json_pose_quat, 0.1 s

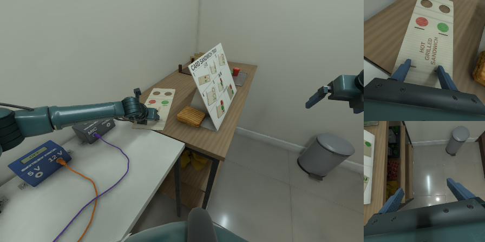R 524 -414 196, 49 -17 -85, -22 -97 7, 110. L 633 217 16, 68 -1 -73, -1 -100 0, 67. Base. Head 6 40. Camera 113 8 444, 76 8 -64, 10 -99 0
{"right": {"position": [0.524, -0.414, 0.196], "rotation": [0.063, 0.957, -0.099, 0.265], "gripper": 0.110}, "left": {"position": [0.633, 0.217, 0.016], "rotation": [0.002, 0.930, -0.002, 0.368], "gripper": 0.067}, "base": [0.000, 0.000, 0.000], "head": [0.104, 0.699]}

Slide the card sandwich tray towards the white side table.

{"right": {"position": [0.525, -0.414, 0.196]}, "left": {"position": [0.596, 0.207, 0.009], "rotation": [-0.012, 0.939, 0.054, 0.340]}}
